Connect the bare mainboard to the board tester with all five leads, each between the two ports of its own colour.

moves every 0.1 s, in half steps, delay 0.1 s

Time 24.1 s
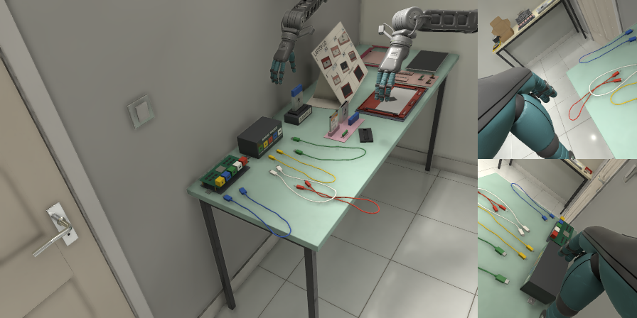C536 R522672628499600500438499421096t515488623i521606624m504606625r487607622e579616728 L598658543500600499561500579096t515512623i521394624m504394625r487393622e701622583

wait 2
Ri501500500r500489501
Ri502500500m501500500r500458494
Ri502500500m502500500r502437467
Rm502500500r503450448
Rr502478458
Rr501496479
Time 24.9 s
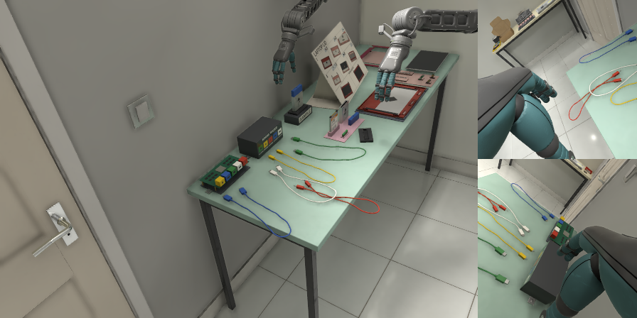C536 R522672628499600500438499421096t515488623i523605624m506606625r489543591e579616728 L598658543500600499561501579096t515512623i521394624m504394625r487393622e701622583

Rr500499493
Rt500501500i501499500m500499500r500500495
R507498502500504500500t500512501i500485501m500488500r500501496 L505500503500498500500
R516498507499510498500i500485501 L515500508500494500500
R530496514497518500500t500514501i500487500m500488500 L531502515500488500500
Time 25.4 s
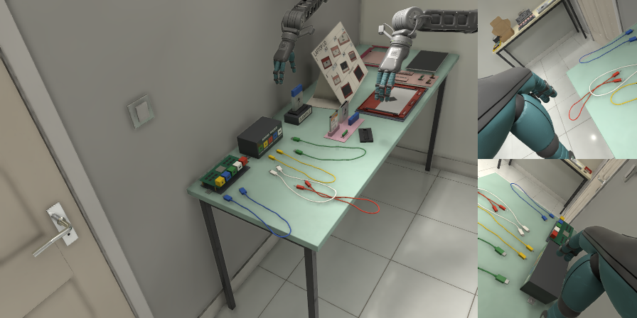C536 R523671628499600500437499422096t515491624i524601625m506603625r490540567e580616728 L598658543500600499561501579096t515512623i521394624m504394625r487393622e701622583

R543492519496526498500t500512500i500489500m500488500 L542504522500482500500
R552492521496532498500t500513500i500488500m500488500 L553504528500478500500
R556490523494536500500t500513500i500488500m500488500 L561504532500474500500
R559488523494536500500t500512500i500488500m500488500 L567506535502472499500
R559490526496536498500t500510500i500488500m500488500e592502500 L567506535502472499500
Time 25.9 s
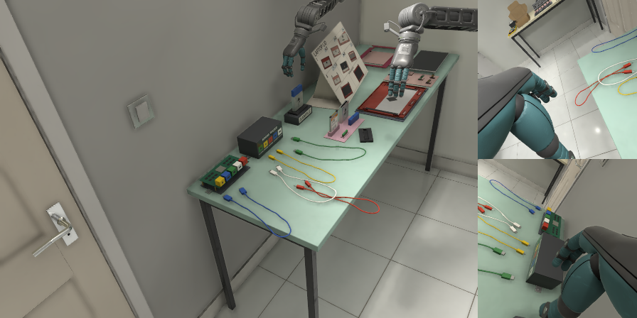C536 R534669633500600495420497440053t515512624i523579625m506583625r490540566e599619730 L610658549499600499546501589096t515512623i521394624m504394625r487393622e710625591

R558488524496536498500t500509500i500495500m500489500e570492511 L566504533500472500500
R558488524494536500500t500504500i500496500m500495500e549484521 L567504535499472498500
R558490524494536500500t500503500m500496500e539480524 L568506536500472497500
R558490524495536497500t500501500m500499500e532480522 L567506535502472499500
R558488521495538497500t501511498i500494499m500494498r500500499e527480522 L566504533500472500500
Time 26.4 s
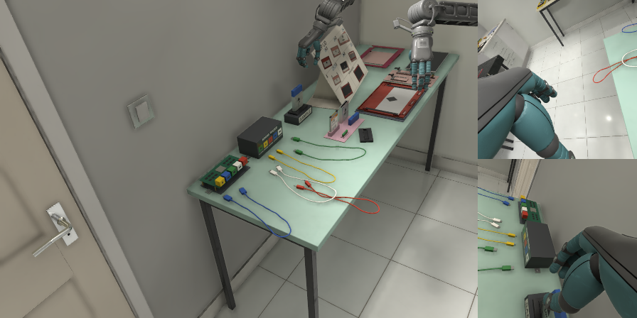C536 R550666640499599490405496471030t515524625i523568625m506569625r490540566e617617733 L628660559500600500521500598096t515512623i521394624m504394625r487393622e722626603

R558488521494538500500t500502500i500499500m500499500r500499500e521482521 L567504535500472500500
R559490523494536500500i500501500r500500501e515484521 L567504535502472499500
R558490524495536497500r500500501e511484519 L567504535500472497500
R558488524495536497500e506486516 L564504535499472498500
R559490523496536498500e503490513 L566506533500472500500
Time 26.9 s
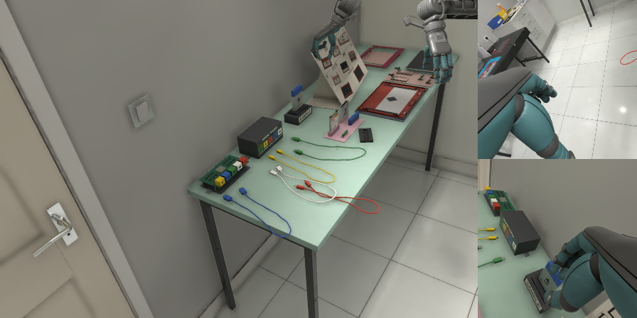C536 R566663646496599485400497505025t515527624i523567625m506567625r490540566e623612739 L647660568500600500495500600096t515512623i521394624m504394625r487393622e733623615

R556490523494534500500e515490505 L561506532502476499500
R551490519494532500500e524490503 L552502527502480499500
R541492514496526498500e517494501 L538502520500484500500
R529494509497518497500e506498500 L525502513499488498500
R515498505499510498500 L514502507
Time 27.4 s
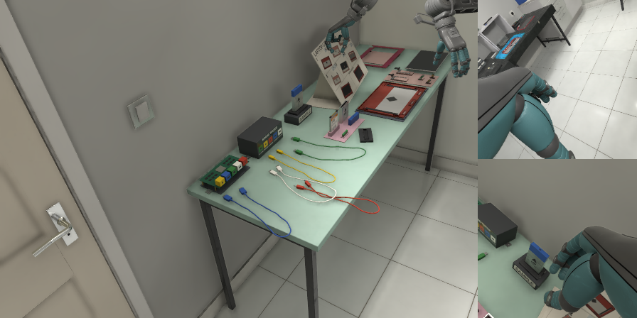C536 R580660651492598481406499535026t515526625i524567625m506567625r490540566e626609741 L661661576500600500474500597096t515512623i521394624m504394625r487393622e743618625

R505500503 L505500503500498500500
hold
hold
hold
hold
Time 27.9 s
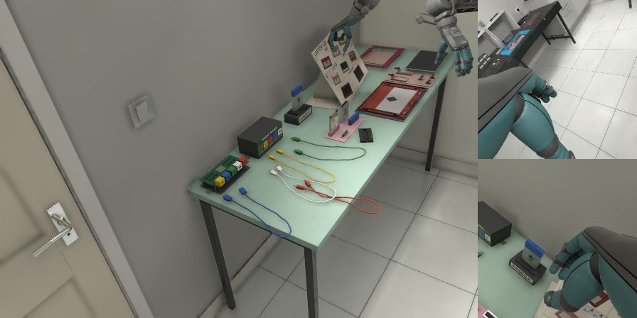C536 R582660652492598481408500539026t515526625i524567625m506567625r490540566e627609741 L663661577500600500471500596096t515512623i521394624m504394625r487393622e744617626

B503500497
B506500494
B508500492
B510500490
B513500487
B517500484
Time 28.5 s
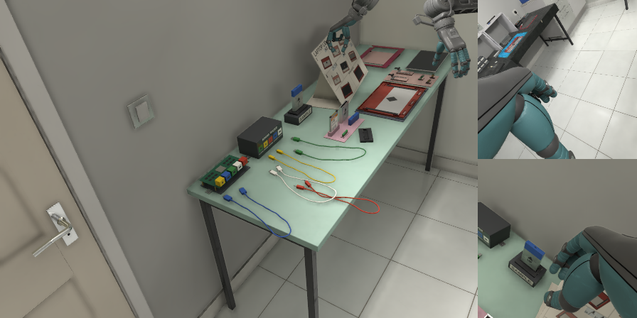C536 R580660651491598481409500541026t515526625i524567625m506567625r490540566e627609740 L659661574500600500473500596096t515512623i521394624m504394625r487393622e741617622

B519501481
B522502479
L500500500 B525501477
B528502474
B530503472
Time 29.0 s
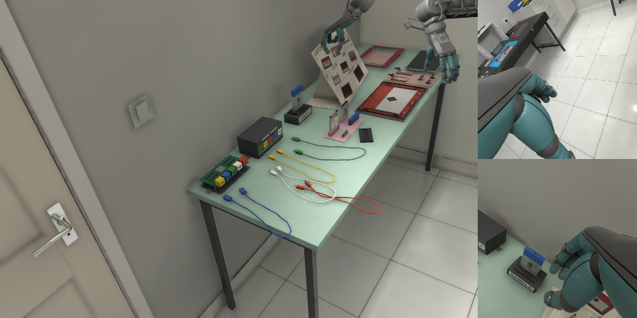C536 R573660648490598482412500548026t515526625i524567625m506567625r490540566e626609733 L646661566500600500480500598096t515512623i521394624m504394625r487393622e731617607

B533504470
B537505467
B540506465
B543508463
B545510462
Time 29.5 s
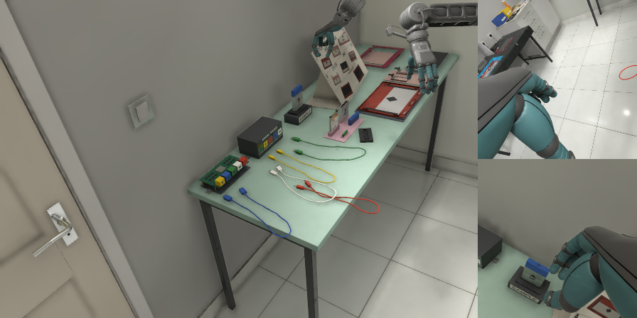C536 R561660643488598483418500558026t515526625i524567625m506567625r490540566e624609721 L624661552500600500492500600096t515512623i521394624m504394625r487393622e714617583

B548512460
B551515458
B553517456
B555519454
B557522453
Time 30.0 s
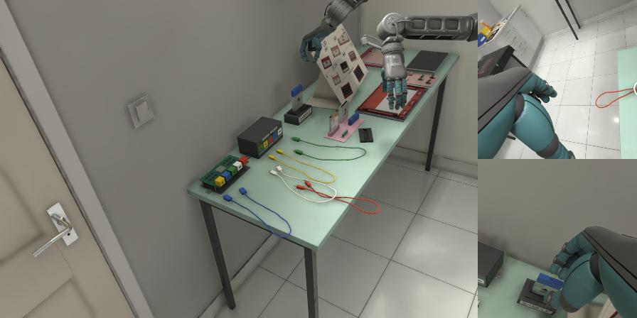C536 R546660633486598485428500570026t515526625i524567625m506567625r490540566e621609701 L595661534500600499508501600096t515512623i521394624m504394625r487393622e688617551

B558525452
B560528451
B561531450
B561535449
B561538448
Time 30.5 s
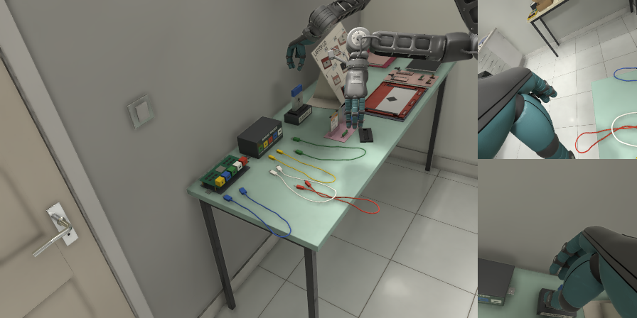C536 R529660620483598488442500582026t515526625i524567625m506567625r490540566e615609672 L559661513500600500526500597096t515512623i521394624m504394625r487393622e653617513

B561541448
B560544447
B559547447
B558550447
B556552446
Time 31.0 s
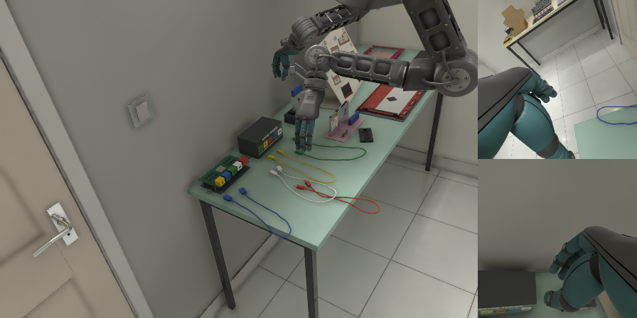C536 R513660602481598491459500591026t515526625i524567625m506567625r490540566e607609636 L520661491500600500544500590096t515512623i521394624m504394625r487393622e613617472

B553554446
B550557447
B548558447
B546559447
B542560448
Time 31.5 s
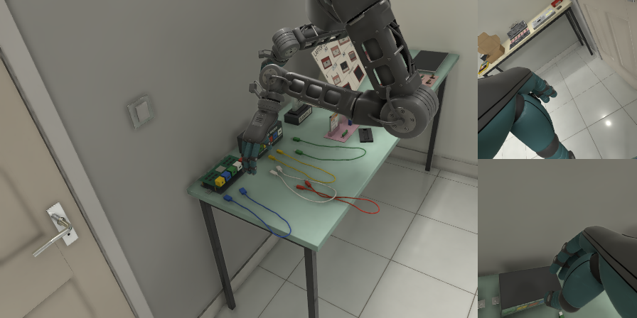C536 R498660581480598495479500598026t515526625i524567625m506567625r490540566e597609596 L483661471500600500562501579096t515512623i521394624m504394625r487393622e570617434

B539560448
B536559449
B532559450
B528559452
B525558453
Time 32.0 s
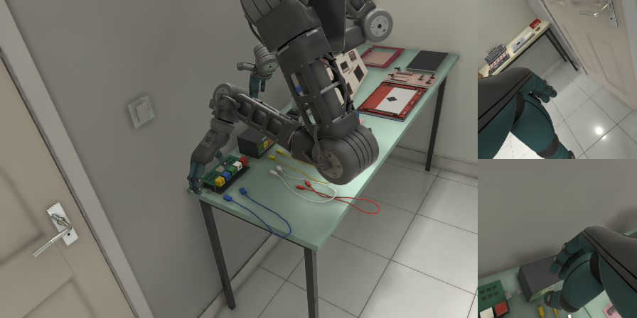C536 R486660560479598500498500600026t515526625i524567625m506567625r490540566e586609556 L450661455500600500576500565096t515512623i521394624m504394625r487393622e528617402

B523556454
B520554455
B517552456
B514549458
B512547460
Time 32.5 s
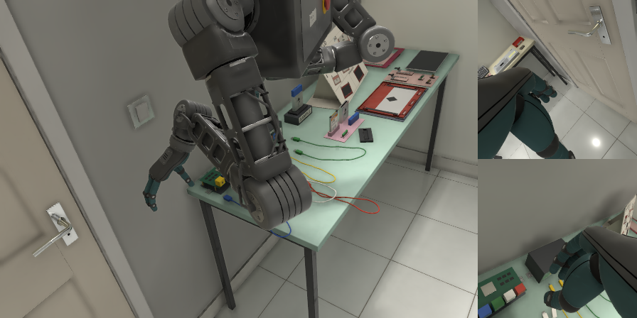C536 R479660541479598503515500599026t515526625i524567625m506567625r490540566e576609519 L425661444500600500586500551096t515512623i521394624m504394625r487393622e493617378

B510544462
B507541464
B506538466
B505536468
B503533470
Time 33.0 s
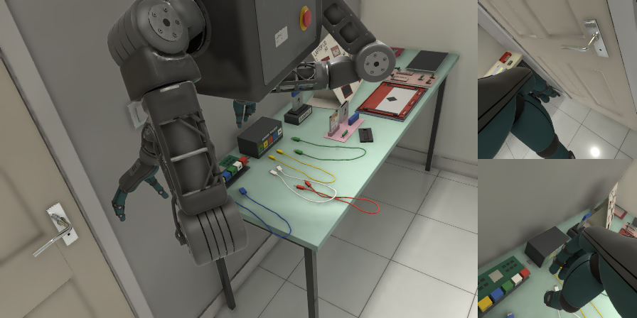C536 R475660525480598506529500596026t515526625i524567625m506567625r490540566e568609490 L408662437500600500592500539096t515512623i521394624m504394625r487393622e465617362

B502530473
B502527475
B501524478
B500521480
B500518482
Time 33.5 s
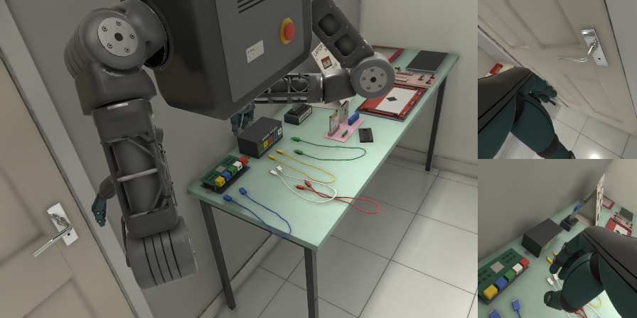C536 R472660514481598508539500592026t515526625i524567625m506567625r490540566e562609469 L397661433499600500596500529096t515512623i521394624m504394625r487393622e447617352

B500515485
B500512488
B500510490
B499507492
B499505495
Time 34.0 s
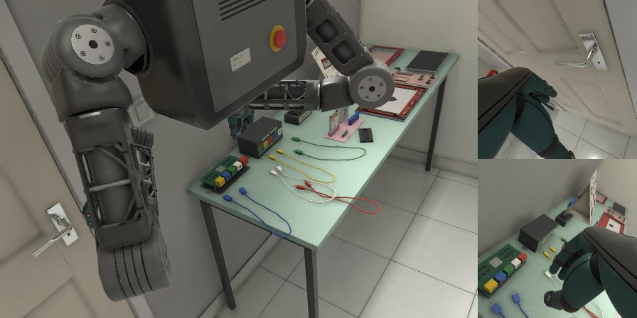C536 R472660509481598509544500590026t515526625i524567625m506567625r490540566e559609459 L393661431500600500597500524096t515512623i521394624m504394625r487393622e438617348

hold
hold
hold
hold
hold
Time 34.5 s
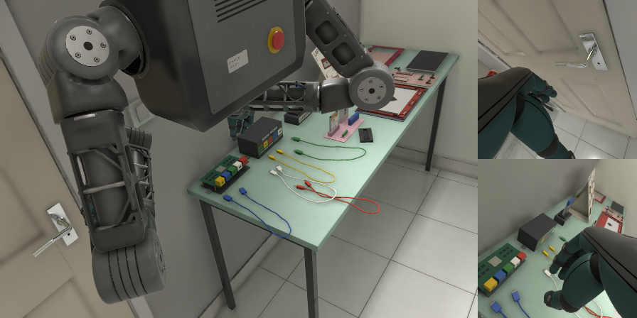C536 R472660507481598509544500590026t515526625i524567625m506567625r490540566e559609457 L392661431500600500597500523096t515512623i521394624m504394625r487393622e436617348

R500504500 L500504500
R500516500e500516500 L500516500e500516500
R500532500e500534500 L500532500e500534500
R500544500e500544500 L500544500e500544500
R500552500e500542500 L500552500e500542500
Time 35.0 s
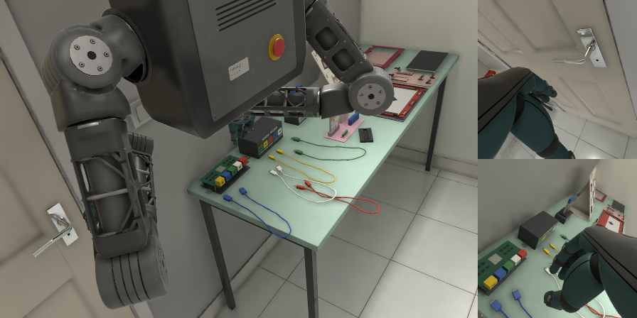C536 R472665507481598509544500590026t515526625i524567625m506567625r490540566e559612457 L392667431500600500597500523096t515512623i521394624m504394625r487393622e436621348

R500550500e500542500 L500550500e500540500
R500542500e500540500 L500542500e500540500
R500534500e500540500 L500536500e500540500
R500524500e501538499 L500526500e500540500
R500512500
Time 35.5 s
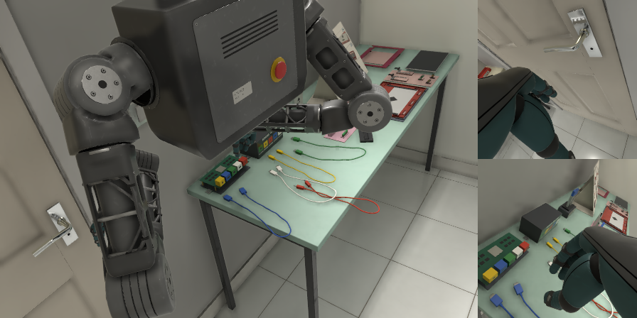C536 R472677507481598509544500590026t515526625i524567625m506567625r490540566e559623457 L392678431500600500597500523096t515512623i521394624m504394625r487393622e436632348

R500502500
hold
hold
hold
L500500500 E496499
E477496
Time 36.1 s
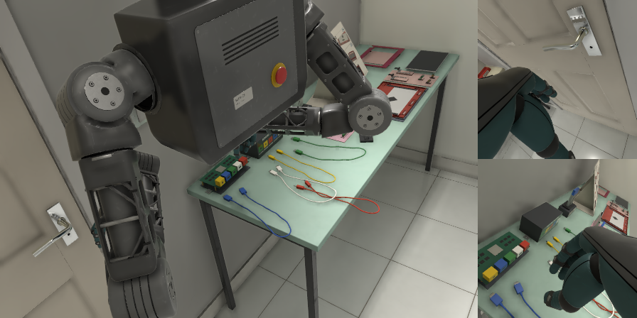C536 R472677507481598509544500590026t515526625i524567625m506567625r490540566e559626457 L392679431500600500597500523096t515512623i521394624m504394625r487393622e436635348

E446492
E413487
E391484
E388483
E404485
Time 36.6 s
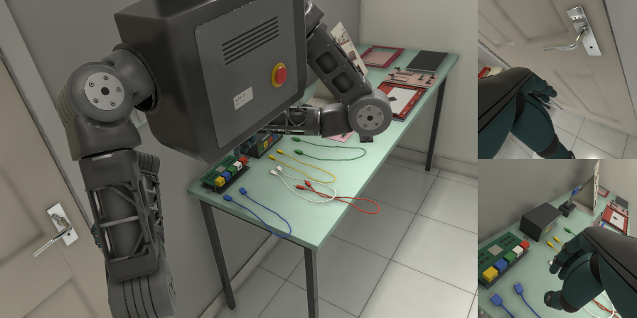C536 R472677507481598509544500590026t515526625i524567625m506567625r490540566e559626457 L392679431500600500597500523096t515512623i521394624m504394625r487393622e436635348

E436490
hold
hold
hold
hold
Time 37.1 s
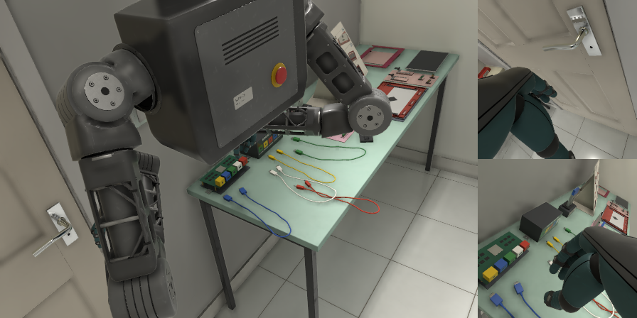C536 R472677507481598509544500590026t515526625i524567625m506567625r490540566e559626457 L392679431500600500597500523096t515512623i521394624m504394625r487393622e436635348

hold
hold
R506508513500502500500
R514518528500504500500
R524528546498506498500
R529538561498508498500
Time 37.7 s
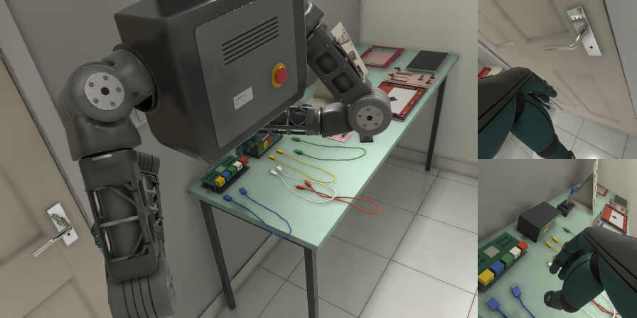C536 R474680512482598509546500589026t515526625i524567625m506567625r490540566e559626458 L392679431500600500597500523096t515512623i521394624m504394625r487393622e436635348

R536544574498510498500e502510531
R539548581498510498500e501512536
R540550585499510496500e497512536
R540552583499510496500e493512533
R540552583498512498500e491514535
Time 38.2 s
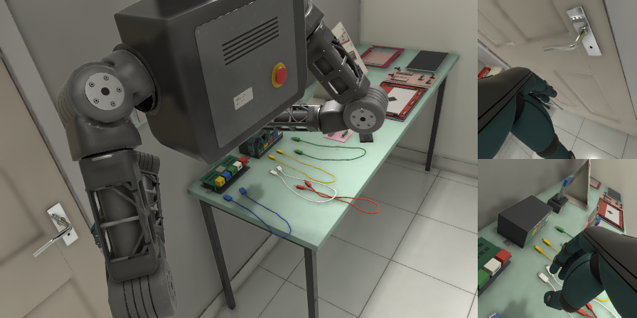C536 R484693532486599509554500584026t515526625i524567625m506567625r490540566e559629465 L392679431500600500597500523096t515512623i521394624m504394625r487393622e436635348

R542550585498512498500e489516537
R542550583499510496500e486516540
R540550583499510496500e484516542
R540550583498510498500e481516546
R540550583498512498500e477516547
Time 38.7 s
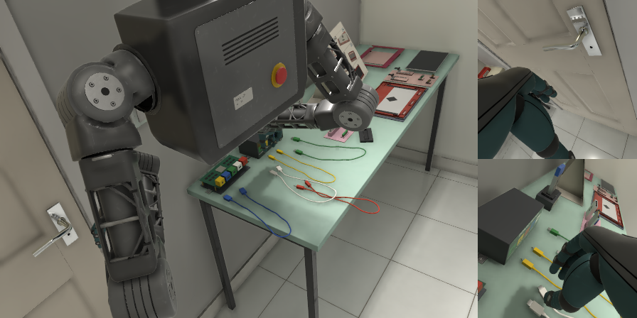C536 R495707555489599508562500578026t515526625i524567625m506567625r490540566e555633476 L392679431500600500597500523096t515512623i521394624m504394625r487393622e436635348

R540550583499512496500e475514549
R539550580499510496500e472514551
R536546574498508498500e473512549
R531538563500508498500e474508543
R522526546500506498500
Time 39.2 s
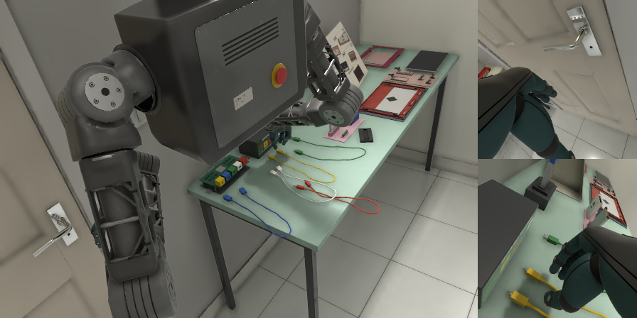C536 R506720577492599507569500572026t515526625i524567625m506567625r490540566e548637489 L392679431500600500597500523096t515512623i521394624m504394625r487393622e436635348

R514518528500504498500
R508508513
hold
hold
hold
R491512509t500501500i500499500
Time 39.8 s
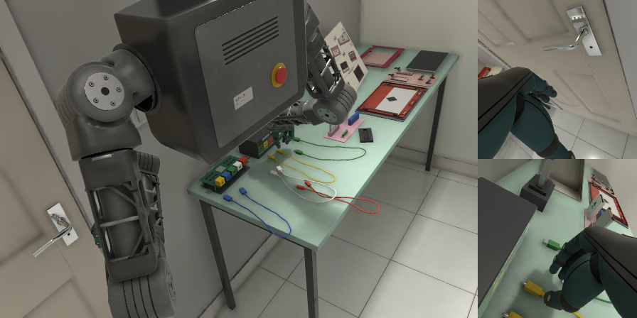C536 R509723582494600508571499570026t515526625i524567625m506567625r490540566e545637494 L392679431500600500597500523096t515512623i521394624m504394625r487393622e436635348

R484524516
R484532514
R493538507
R498536502500502500500
R498530502
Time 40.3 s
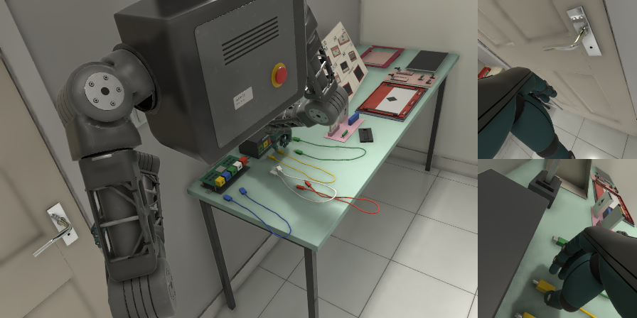C536 R506730585494600507571499570025t515527625i523566625m506567625r490540566e539639498 L392679431500600500597500523096t515512623i521394624m504394625r487393622e436635348

R500518500
hold
hold
hold
R500502502500502500500t500506500i500495500m500495500
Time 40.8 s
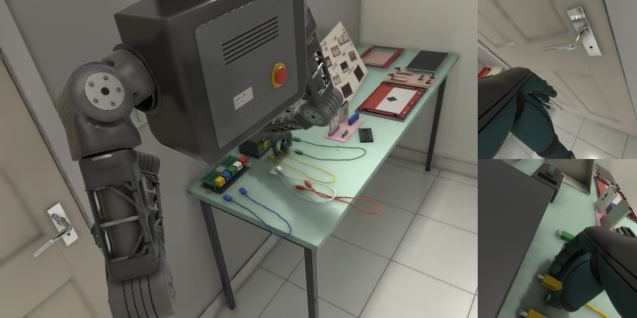C536 R506734585494599508572499570025t515527625i523566625m506567625r490540566e536640498 L392679431500600500597500523096t515512623i521394624m504394625r487393622e436635348

R500504502
R498504500500502500500i500495500m500495500
R498504498t500505500i500495500m500495500
Rt500505500i500495500m500495500
Rt500505500i500495500m500496500
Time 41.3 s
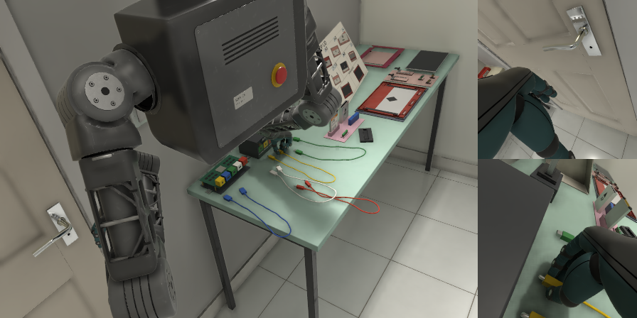C536 R506734585494599508573499569011t515534625i524560626m506560625r490540566e535640499 L392679431500600500597500523096t515512623i521394624m504394625r487393622e436635348

Rt500503499i500499499m501500500
R498502498t500508497i499497498m500498499r500500498
R498494498t501512496i499495498m500496498r500500497
R498482498t501513496i499493498m499494498r500500497
R494466499500496500500r500500497
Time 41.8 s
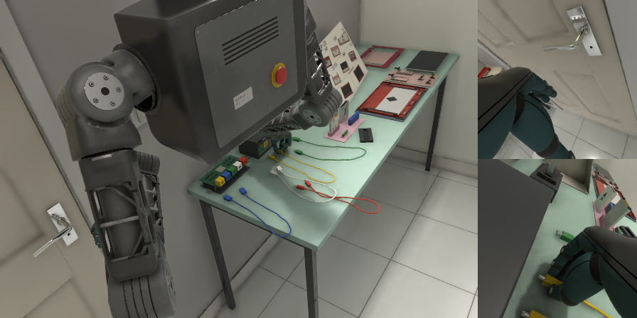C536 R506733585494600508573499569008t515536624i524559625m506559625r490540564e536640499 L392679431500600500597500523096t515512623i521394624m504394625r487393622e436635348

R486456500500490500500r500500497
R478464497502484498500r500500497e527490498
R473482494502480498500t502513496r500500497
R477492495500482498500
R482496497500488500500m500494497r500501497
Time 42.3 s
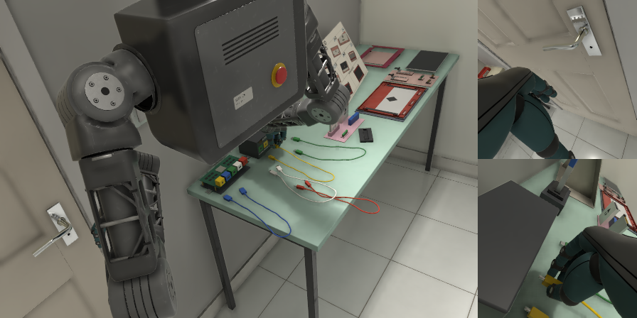C536 R501726584494600508563498577008t515536624i524558625m506559625r490540560e541639497 L392679431500600500597500523096t515512623i521394624m504394625r487393622e436635348

R490498501502494500500
hold
Rr500501499
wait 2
R493500505r500501499
R487500508500500502500
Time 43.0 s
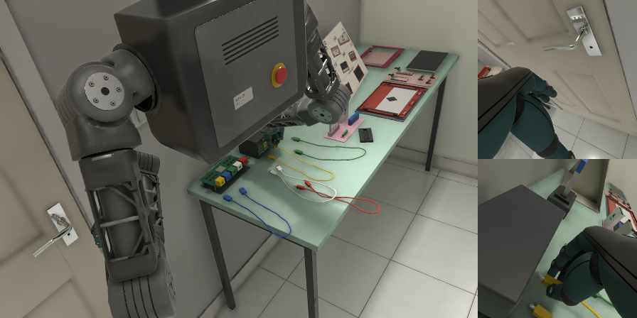C536 R499725584494599509560497580008t515536624i524558625m506559625r490542556e542638497 L392679431500600500597500523096t515512623i521394624m504394625r487393622e436635348

R487500508
R493500505
R498498502
R496496499
R496498501
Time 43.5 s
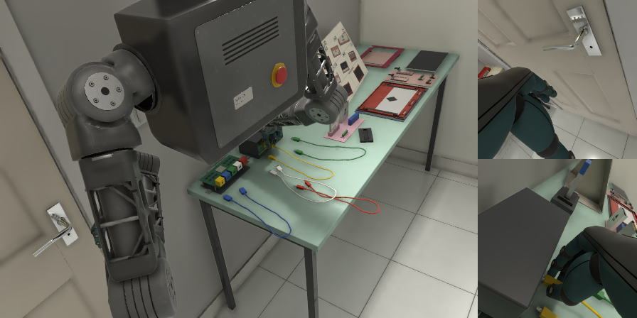C536 R497725585493599508560497580008t515536624i524558625m506558625r490543556e540639499 L392679431500600500597500523096t515512623i521394624m504394625r487393622e436635348

R493500503
R493500505502502500500
R491500505
hold
hold
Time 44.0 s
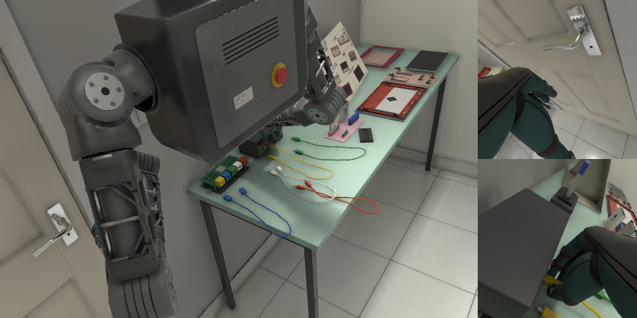C536 R496725586494599509561497579008t515536624i524558625m506559625r490543556e539639499 L392679431500600500597500523096t515512623i521394624m504394625r487393622e436635348

R489496506500502502500t503516494i498491497m500493497
R483496508502504502500t504525489i497486495m499488494r500500501
R476496509501504504500t505531485i497484493m499485492
R472496510501504504500t506530486i497483493
R470496512503504505500r500500499
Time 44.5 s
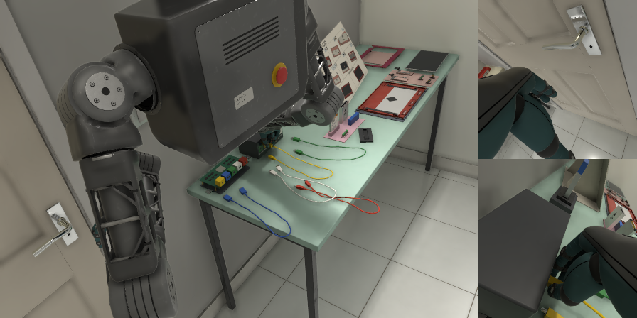C536 R495725586493599509564497577006t514537624i523559626m505558624r490543557e537640499 L393679431500600500597500523096t515512623i521394624m504394625r487393622e436635348

R463494515503504505500
R461494515
R460492514503502505500t506530486i498483493m500486493
R458492514
R462492513
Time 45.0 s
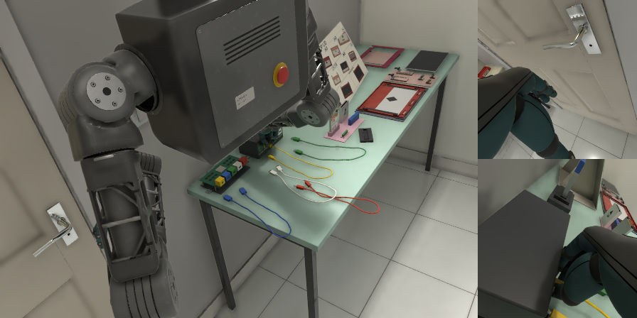C536 R494725587495599510568496574006t512538623i522559626m505560625r490543555e533641500 L393679431500600500597500523096t515512623i521394624m504394625r487393622e436635348

R473494508501492506500
R487496504499486504500
R498498502500486502500
R504498499498488500500
R504498499
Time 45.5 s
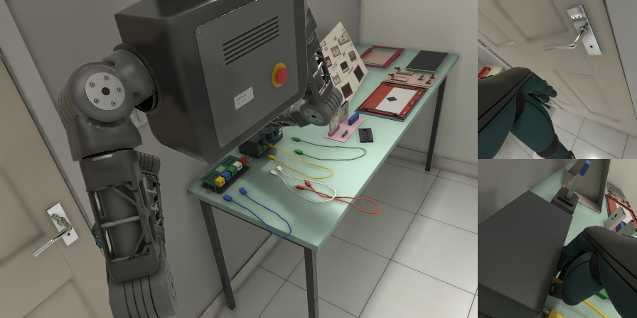C536 R494725587493599509562497578006t514538624i523559626m505560625r490543555e536640499 L392679431500600500597500523096t515512623i521394624m504394625r487393622e437635348

hold
Rt503529485m500486493
hold
Rt502523490i498487495m499489495
R502500500t500508498i499496499m499496499
Rt500499500i500501500m499501500
Rt500497500i500503500m500503500
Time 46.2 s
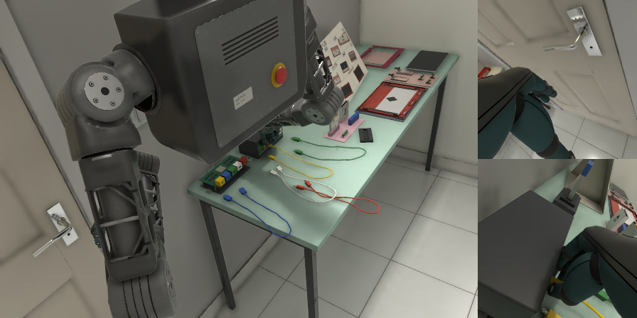C536 R495725587493599509561497579007t515537624i524559626m506559625r490543555e537640499 L392679431500600500597500523096t515512623i521394624m504394625r487393622e437635348

Rt500496500i500505500m500505500
Rt500494500i500505500m500506500r500498505
Ri500503500m500502500r500499505
Ri500500499r500500506
R500498500t500499500r500499506
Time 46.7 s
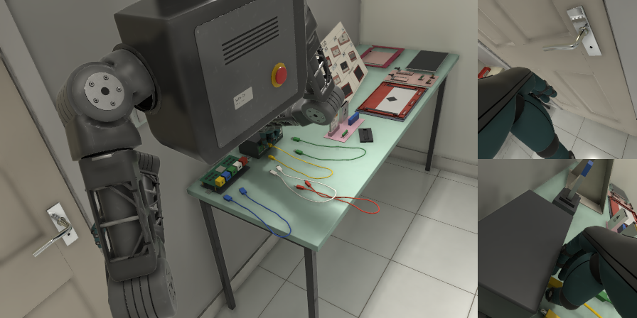C536 R495725587493599509561497579020t515530624i524565626m506566625r490541559e538639499 L392679431500600500597500523096t515512623i521394624m504394625r487393622e436635348

R502488498
R503476492r500499503e521494497
R508468475500502500500
R509466453498504500500r500500501
R509478423496508497500
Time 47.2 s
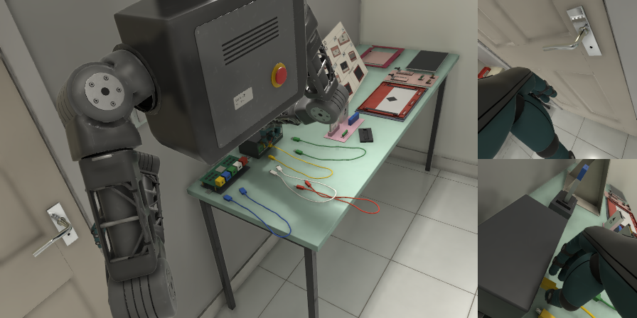C536 R496720585493599509561497579020t515529624i524564625m506564625r490540565e542638497 L392679431500600500597500523096t515512623i521394624m504394625r487393622e436635348

R508492402494510497500
R508500392494510497500
R508502394494512497500e519494438
R506506404496510497500
R506512420496508497500
